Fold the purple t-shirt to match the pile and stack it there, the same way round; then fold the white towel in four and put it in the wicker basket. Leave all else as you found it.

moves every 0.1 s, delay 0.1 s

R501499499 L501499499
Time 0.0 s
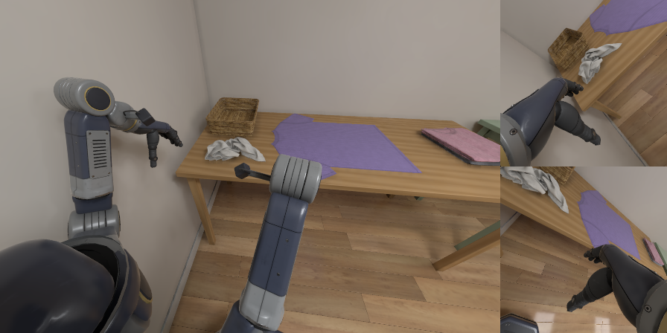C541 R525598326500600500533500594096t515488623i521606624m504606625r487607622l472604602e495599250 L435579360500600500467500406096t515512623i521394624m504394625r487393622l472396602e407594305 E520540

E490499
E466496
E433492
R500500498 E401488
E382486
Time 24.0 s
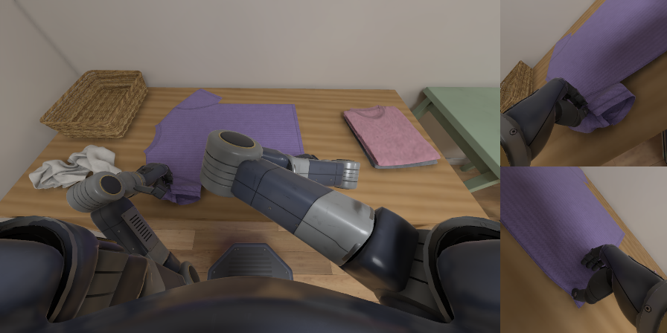C558 R546643330499600503467497594056t515511624i521582625m504582625r487582622l473584609e493560289 L432630312500600500488500401000t513455621i517444625m504446624r488449622l472447610e456632241 E500558

R500504499
R501503499
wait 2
R500502499t500501501
Rt500504501i500497500m500498500r500498500l500498500
R500502500t501508500i500496500r500494500l500494500
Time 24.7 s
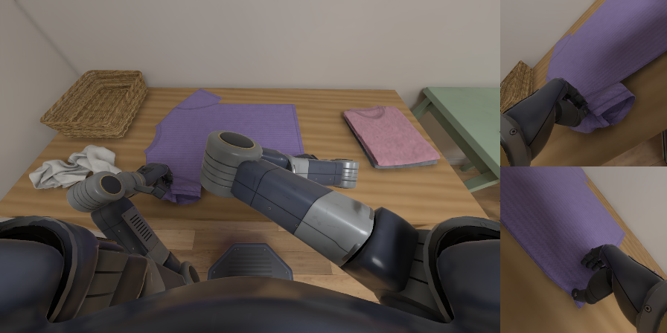C558 R546643330499600503467497594056t515511624i521582625m504582625r487582622l473584609e493560290 L432630312500600500488500401000t513455621i517444625m504446624r488449622l472447610e456632241 E500558

Rt501518498i500492499m500496499
R500502501t502531493i500486498m500492498r500496500l500496500
R500502502t503535490i500482497m500488498r500496500l500496500
Rt502522492i500485497m500489498r500493500l500493500
R500501500t500504500i500492499m500492500r500491500l500491500
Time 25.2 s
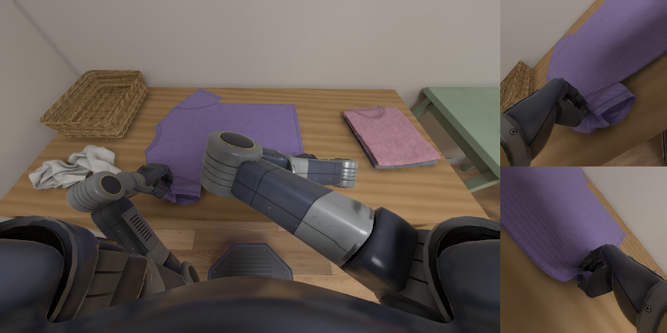C558 R546643331499600503467497594008t517545617i521564623m504571623r487574622l473576609e493560289 L432630312500600500488500401000t513455621i517444625m504446624r488449622l472447610e456632241 E500558

Rt499493504i500498500r500491500l500492500
R500502500t499492504l500494500
Rt499492504i500501501m500499501r500498500l500498500
R500502500t499490503i500503501m500501501r500501500l500501500
R500503500t499489503i500505502m500502502r500502500l500503500
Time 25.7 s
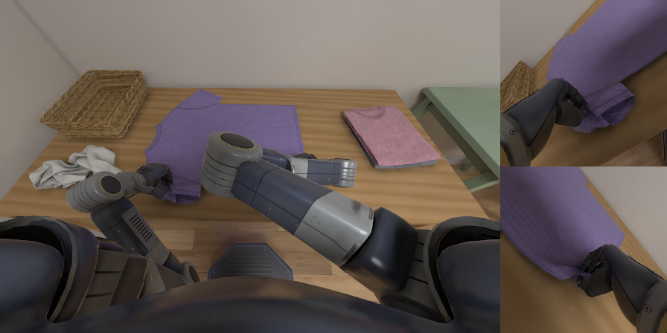C558 R546643331499600504467496594010t516538622i521561623m504565624r487565622l472566609e493561289 L432630312500600500489500401000t513455621i517444625m504446624r488449622l472447610e456632241 E500558

R500503501t499492503i500503502m500500502r500500499l500501500
Rt500498501i500503501m500502501r500497500l500497500
R500504500t500507499i500498500m500499500r500496500l500496500
R500504501t502517495i500492498m500496499r500496500l500496500
R500503501t503524490i500487496m500494498
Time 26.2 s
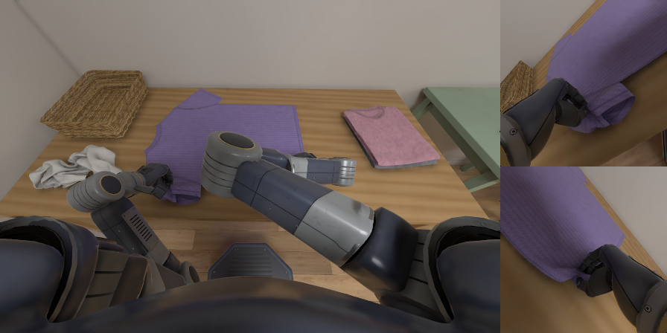C558 R546643332499600503467496594010t516538622i521562624m504564624r487563622l472565609e493560290 L432630312500600500488500401000t513455621i517444625m504446624r488449622l472447610e456632241 E500558

R501502500t503524488i500486495m500493498r500498500l500498500
R500502500t503523488i499486495m500493498r500498500l500498500
Rl500498500
R500503501t503524488i499485495m501493498r500497500l500498500
Rt503524487l500498500
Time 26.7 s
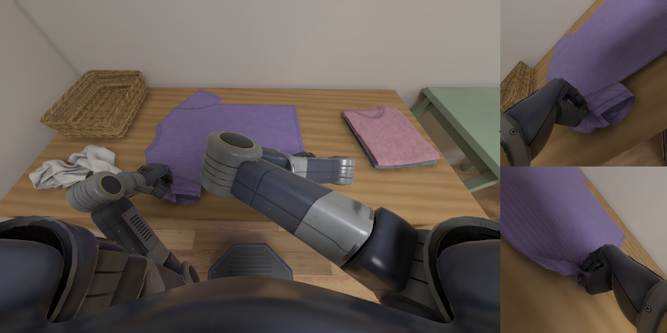C558 R545643333499600503467496594002t516544621i520560624m504560624r487560622l472561609e493560290 L432630312500600500488500401000t513455621i517444625m504446624r488449622l472447610e456632241 E500558

R500503501t503525487i500484495m501493498
R500503501i500484494r500498499l500498500
Rt503526486m500492497
R500502500i499483494r500498500
hold
Rt503527486i499483493
R501503499m500492497r500498499l500499500
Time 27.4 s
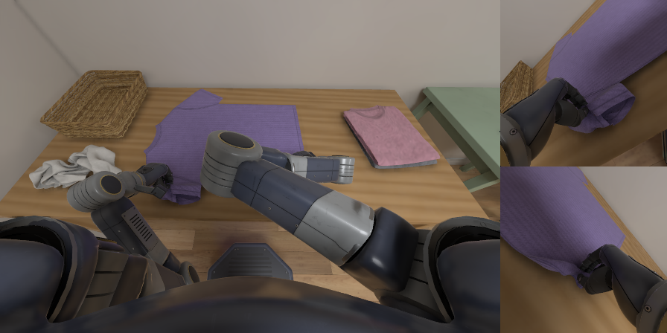C558 R545643334499600503467496594002t516543622i520559625m504559624r487558622l472559609e493560290 L432630312500600500488500401000t513455621i517444625m504446624r488449622l472447610e456632241 E500558

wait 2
Rt503528485i500482493r501498500
R501502500 L501498501
R500498500 L501490506
R500492501499500499500m501491497 L501483511501500501500
R500488502r500498499l500499500 L501481514
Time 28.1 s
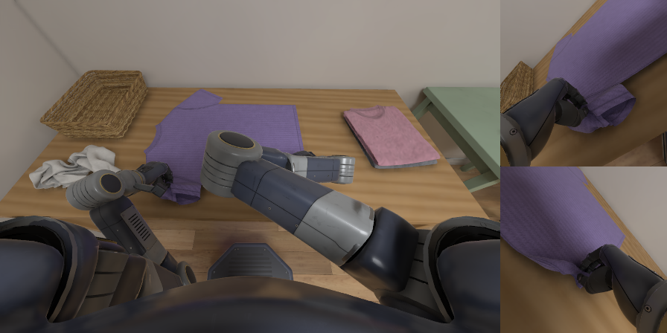C558 R545643333499600503467496594001t517543622i522560625m504559624r488557622l472558609e493560289 L432629314500600500489500401000t513455621i517444625m504446624r488449622l472447610e450632242 E500558

R501487501499500499500 L501483516
R501489501498500500500i498481492m500491496 L501484518
R501490503 L501485520
R501491504499500500500r500498500e502489502 L501487522
R501492504499500499500 L501489522
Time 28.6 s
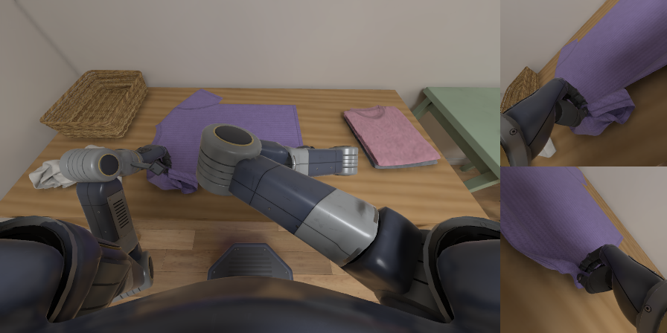C558 R545637335500600501467499594001t517543622i522560625m504559625r487556622l472557609e493555289 L432620323499600501489500401000t513455621i517444625m504446624r488449622l472447610e424627249 E500558

R502494504498501499500 L501490523
R501495505498501499500 L501491524
R501495506498501499500 L502492525e482485522
R501495507497501499500 L502494526
R501496508497501499500 L501497526
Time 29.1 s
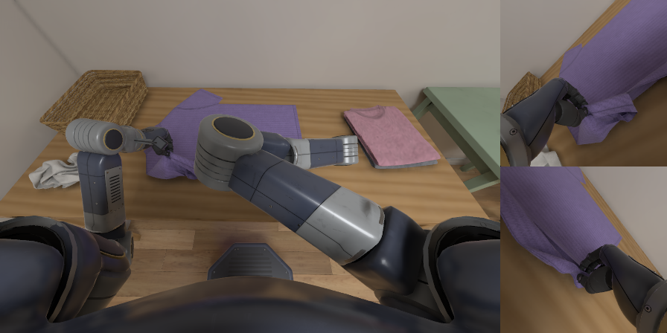C558 R545634338501600497468503595001t517543622i522560625m504558625r487555622l472557609e493551288 L432615337500600500489500401000t513455621i517444625m504446624r488449622l472447610e411620261 E500558

R501496509497501499500 L501498526
R501497509 L501500526
R501497509498501499500 L501501525
R501498508497501499500 L501503525
R501498508497501499500e505496505 L501504523
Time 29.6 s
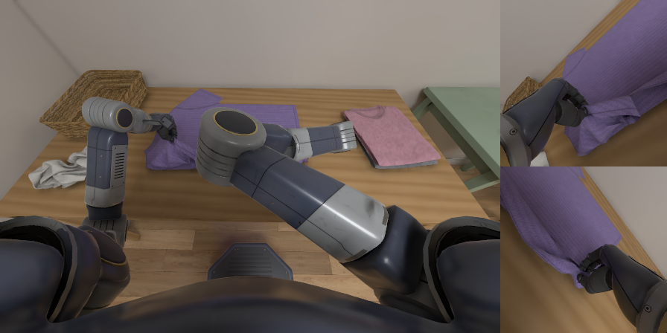C558 R546632343503600492470509595001t517543622i522560625m504558625r487555622l472557609e494549289 L432614352500600500488500401000t513455621i517444625m504446624r488449622l472447610e408614271 E500558

L501503513
Rt502529484 L501500503
hold
hold
hold
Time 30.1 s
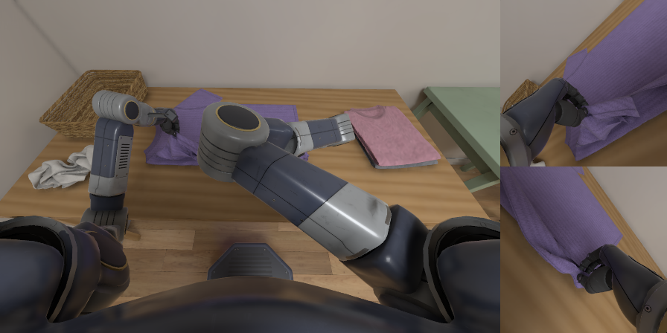C558 R546631345504599489471512595001t517543622i522560625m504558625r487555622l472557609e495548290 L432615358500600501489501401000t513455621i517444625m504446624r488449622l472447610e408612275 E500558

R501500500
hold
R501500499
hold
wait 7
R501500500 L501499501
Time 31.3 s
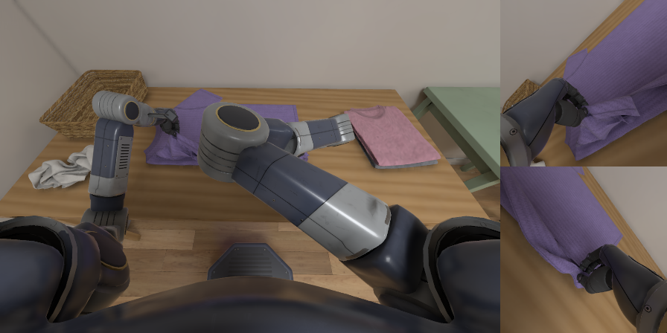C558 R546631345504599489471512595001t517543622i522560625m504558625r487555622l472557609e495548290 L432616358500600501489501401000t513455621i517444625m504446624r488449622l472447610e408612275 E500558

R501500503499501500500 L502501511
R501501506497502500500 L502504521
R502501508497501500500 L502508524
R502502508497501499500 L501510522e500493510
R501503507497501499500 L501512519
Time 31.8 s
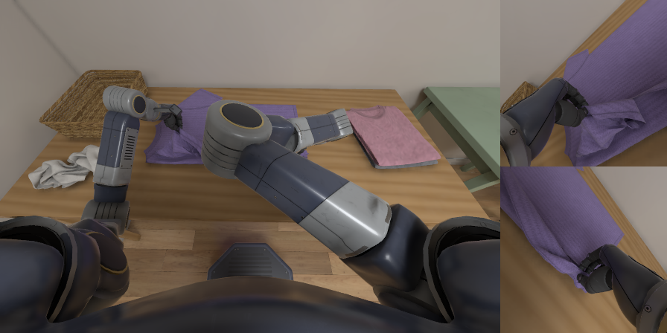C558 R546632348504599485472515595001t517543622i522560625m504558625r487555622l472557609e496548292 L433618367500600500489500401000t513455621i517444625m504446624r488449622l472447610e409610279 E500558

R501503507497502499500 L501513517
R501503506497502500500 L501514516
R501504506497501500500 L501515515500500500500
R501505506497501499500 L502516512
R501505505498501499500 L501517510
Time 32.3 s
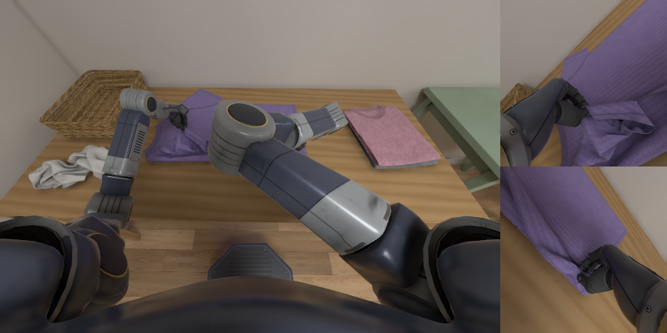C558 R546634352505598479475521595001t517543622i522560625m504558625r487555622l472557609e498550294 L433627377500600500488500401000t513455621i517444625m504446624r488449622l472447610e410609283 E500558

R501506504498501499500 L501518508
R501507504497500500500e506503507 L501518506
R501509504497500500500e506504507 L501519504
R501509504498500499500e504506505 L501518502
L501511500
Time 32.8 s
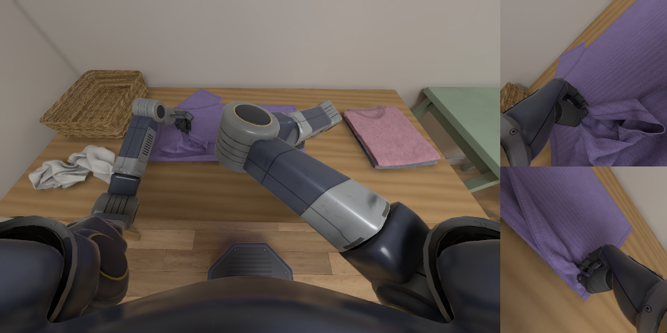C558 R546639354506596474476527593001t517543622i522560625m504558625r487555622l472557609e500553297 L433638381500600500488500401000t513455621i517444625m504446624r488449622l472447610e412610283 E500558

R500501499
hold
hold
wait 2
Rt501523489i498485494m501494497 L501499500t506476488i502518493m501506497l500499500
Rt501519492i498487496m501495498 L501499502t504489495i502510496m501501499r500496500l500495500
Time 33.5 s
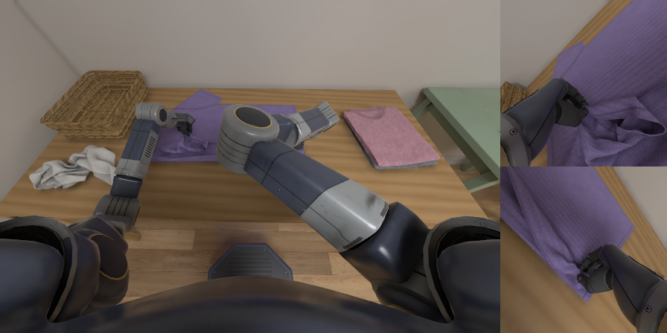C558 R546640355507596474477527593001t517543622i522560625m504558625r487555622l472557609e500554297 L433640381500600500488500401000t513455621i517444625m504446624r488449622l472447610e413612282 E500558

R500499498t500512495i499490497m500496499r500501499l500501500 L502498503t503505502i502500500m500495501r500492500l500492500
Rt499499500i500497499m500501500r500505499l500505500 L502498503t502511502i502496500m500494501r500492500
R500500498t498489502i500503500m500505501r500508500l500507500 L501499502t502516502i502492500m500491501r500491500l500492500
R499500498i500503500m500503500r500506500l501506500 L501499502t500510502i502495501m500496501r500496500l500496500
R499500499t499485501i500508500m500506500r500507500l501508500 L501499502t500508501i501494501m500494500r500493500l501493500
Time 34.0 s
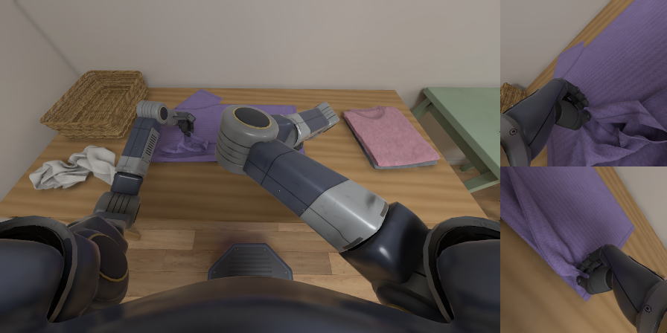C558 R546640354507596474477527593010t515536624i521561625m504562625r487561622l472562609e500554297 L433640383500600500488500401015t515468624i521438625m504438625r488439622l472437610e413611284 E500558

R500499501t500494500i500503500m500502500r500503500l500504500 L501499502i500496500
R501499502t500493500i500506500m500507500r500506500l500507500 L501499503t500505500i500494500m500494500r500493500l500493500
R500500503t500498500i500503500m500504500r500504500l500504500 L501499503t500502500i500498500m500498500r500497500l500497500
R500500503t500494500i500506500m500507500r500507500l500506500 L501499503t500505500i500495500m500495500r500494500l500494500
R500499502t500497500i500503500m500503500r500503500l500503500 L501498502t500503500i500497500m500497500r500498500l500497500
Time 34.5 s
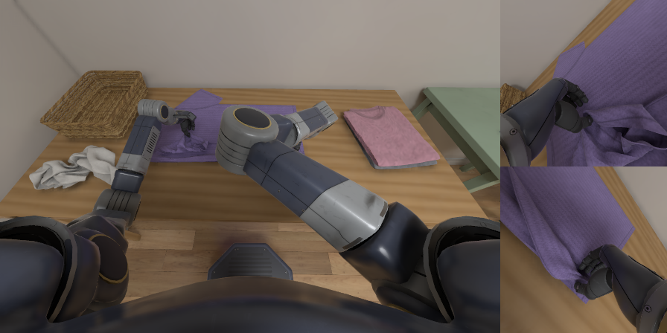C558 R545640355507596474476527593029t515525625i521568625m504569625r487569622l473571609e500554297 L433640385500600500488500401028t515475625i521432626m504432625r488431622l473429610e414610285 E500558

R500495502501500501500t500496500i500504500m500504500r500504500l500504500 L501494502t500505500i500496500m500495500r500496500l500496500
R501491503503501501500t500497500i500503500m500503500r500503500l500503500 L501491502t500503500
R502488504504501501500t500497500i500503500l500503500 L501488503t500503500i500497500m500497500r500497500l500497500
R501487504504501501500t500497500i500503500m500503500r500503500l500503500 L501486503t500503500i500497500m500498500r500497500l500497500
R501485504505502501500m500502500 L501485503i500497500m500498500
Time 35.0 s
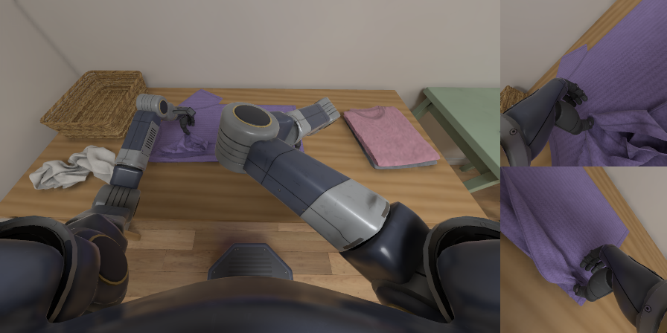C558 R545636358505597478477523595040t515520624i521574625m504574625r487575622l472577609e500553297 L433636387500600500489500401039t515480625i521426626m504426625r488425622l472423610e413608287 E500558

R501484505506502501500t500496500i500503500m500503500r500503500l500503500e501490499 L501484504t500503500i500497500m500497500r500497500l500497500
R501483506506502501500 L501482505t500503500e496489510
R502482506506502501500t500496500i500503500m500503500r500503500l500503500 L501481505t500503500i500497500m500497500r500497500l500497500
R501480506507502502500 L501479505t500503500
R501478507507502502500t501497500i500504500m500503500r500503500l500503500 L501479506t500503500i500497500m500497500r500497500l500497499
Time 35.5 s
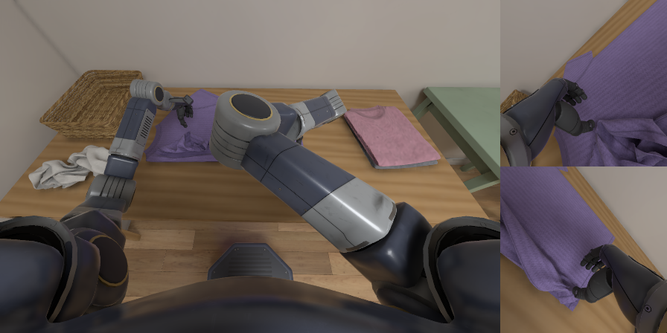C559 R545627362502599488481512597049t514515624i521578625m504579625r487579622l472581609e499547295 L433626390500600500488500401048t515484625i521422626m504422625r488421622l472419610e412602292 E500558

R501477508508502502500t501497500m500503500r500503500l500503500 L501477506t500503500i500497500m500497500r500497500l500497499
R502478507508502502500 L501477506l500497500
R501486504505502501500t500499500 L501485503
hold
R501499499 L501499499
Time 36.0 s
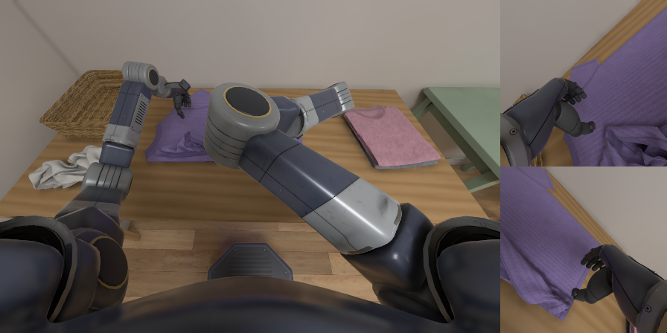C558 R545617366500600500484500599055t515512624i521582625m504582625r487582622l472584609e498543293 L434617393500600500488500401054t515488625i521419626m504418625r488418622l472415609e412596297 E500558

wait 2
L501499499
L501499492
L500500480499500500500
L500500469497500500500
L500500463496500501500e491511483
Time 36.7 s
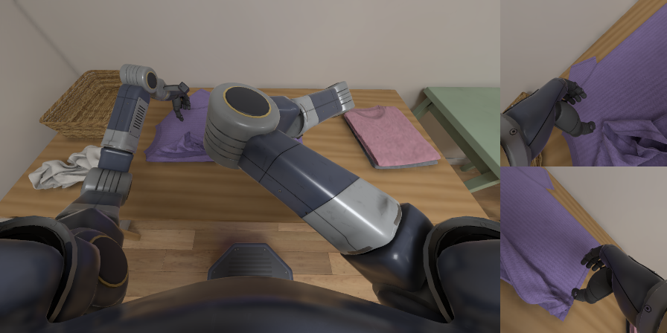C559 R545617366500600500484500599055t515512624i521582625m504582625r487582622l472584609e498543292 L433617387500600499489499401054t515488625i521419626m504418625r488418622l472415609e411598295 E500558

L500501460496500501500
L500503459495500500500
L500505459494500500500
L500506460494500501500
L500508463494500501500
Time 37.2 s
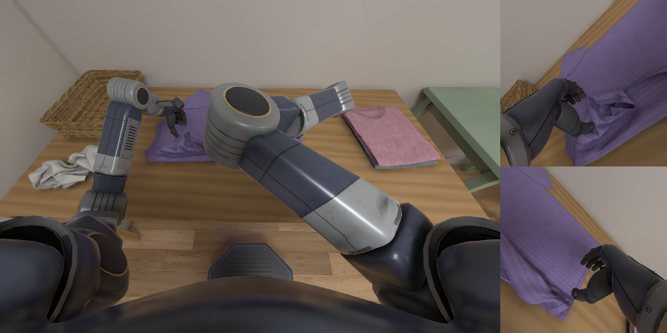C558 R545617366500600500484500599055t515512624i521582625m504582625r487582622l472584609e498543293 L433619366499600491489491401054t515488625i521419626m504418625r488418622l472415609e408606284 E500558

L500509466494499500500e498510483
L501510470494499500500
L501511474495500501500
L501514479496500501500
L501518482497500500500
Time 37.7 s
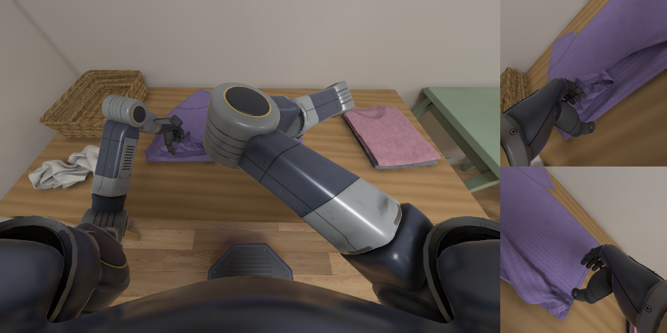C558 R545617366500600500484500599055t515512624i521582625m504582625r487582622l472584609e498543293 L433625349498598482490482402054t515488625i521419626m504418625r488418622l472415609e408612274 E500558

L500523486498500500500
L501528490
L501524496
L501513505
L501504512
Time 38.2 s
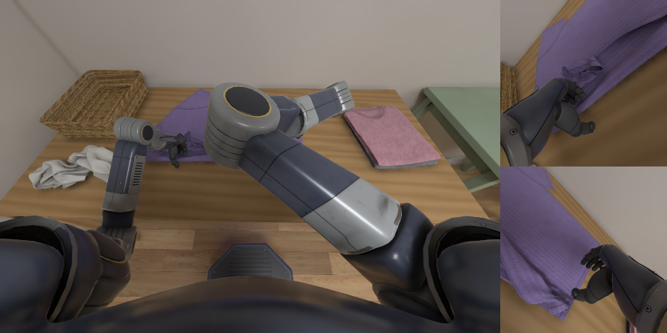C558 R545617366500600500484500599055t515512624i521582625m504582625r487582622l472584609e498543293 L433637345498598480490480403054t515488625i521419626m504418625r488418622l472415609e413620265 E500558

L502501515
L502501517
L502500519
L502499520e494488518
L502499522
